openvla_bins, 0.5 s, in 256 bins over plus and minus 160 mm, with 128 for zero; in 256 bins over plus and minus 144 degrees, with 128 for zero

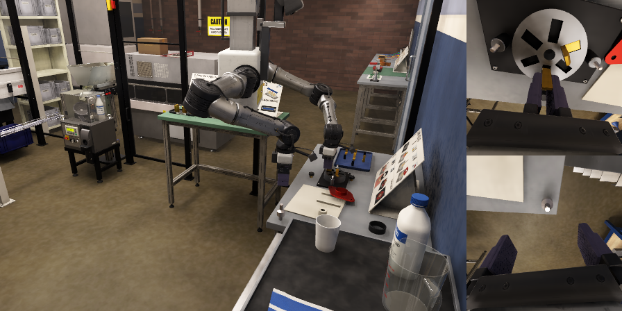R 190 78 1270, -1 92 38, -19 38 -91, 94. L 460 49 1643, -1 92 39, -42 34 -84, 11. Camera 746, 1 -92 -39

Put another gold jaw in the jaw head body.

128 128 128 128 128 128 255 128 134 130 128 128 128 0
